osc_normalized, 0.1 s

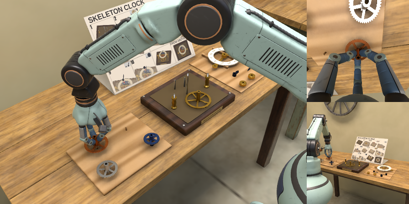R 572 191 60, 1 0 -100, 82 57 1, 8, tips 0 -12 146, 11 6 147, -10 5 147. Base. Camera 60 620 758, 42 -62 -66, -84 -54 -3

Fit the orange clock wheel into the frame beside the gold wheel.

[-0.001, -0.018, 0.080, 0.000, 0.000, 0.000, 1.00, 0.000, 0.000, 0.000, 0.000, 0.000, 0.000, 0.000, 0.000, 0.000, 0.000, 0.000, 0.000]
